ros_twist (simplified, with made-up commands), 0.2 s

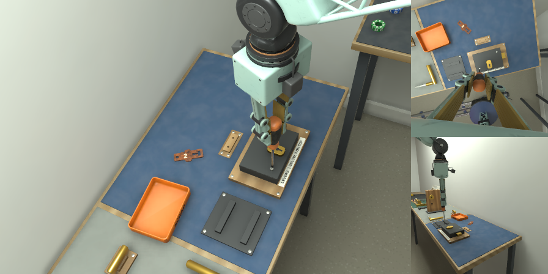R 890 -158 224, 1 0 -100, -39 -92 0, 32. Camera 683 345 990, 35 -46 -82, -88 -45 -13

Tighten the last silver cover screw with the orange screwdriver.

twist: {linear: {x: 0.000, y: 0.000, z: -0.021}, angular: {x: 0.00, y: 0.00, z: 0.00}}
gripper: {position: 0.000}
